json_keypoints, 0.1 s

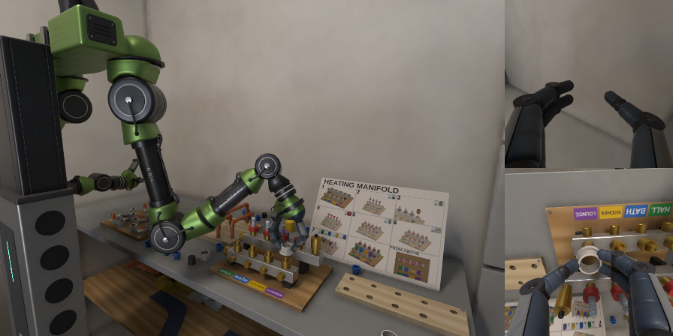R 303 -565 132, 4 5 -100, -4 100 5, 24, tips 0 -21 144, 12 20 146, -12 20 146. L 394 220 285, 88 0 47, 47 0 -88, 44, tips 0 31 145, 12 -30 147, -12 -30 147. Base. Camera -349 -887 481, 81 56 -17, 57 -82 0
{"right": {"points": [297.6, -571.0, 251.6, 303.7, -586.5, 130.7, 302.1, -542.7, 133.0], "thumb": [0.0, -21.1, 144.1], "index": [11.5, 19.8, 146.0], "middle": [-11.5, 20.0, 145.9]}, "left": {"points": [287.6, 220.6, 228.9, 408.8, 220.5, 256.4, 378.7, 220.4, 313.3], "thumb": [0.0, 31.5, 145.4], "index": [11.5, -30.0, 146.7], "middle": [-11.5, -30.0, 146.7]}, "base": [0.0, 0.0, 0.000]}

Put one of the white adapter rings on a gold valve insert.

{"right": {"points": [297.5, -570.9, 249.0, 303.5, -578.4, 128.5, 302.5, -550.1, 130.1], "thumb": [0.0, -5.0, 138.2], "index": [11.5, 5.8, 141.0], "middle": [-11.5, 6.0, 140.9]}, "left": {"points": [287.6, 220.3, 228.9, 408.8, 220.3, 256.3, 378.7, 220.3, 313.4], "thumb": [0.0, 31.7, 145.4], "index": [11.5, -30.3, 146.8], "middle": [-11.5, -30.3, 146.8]}}
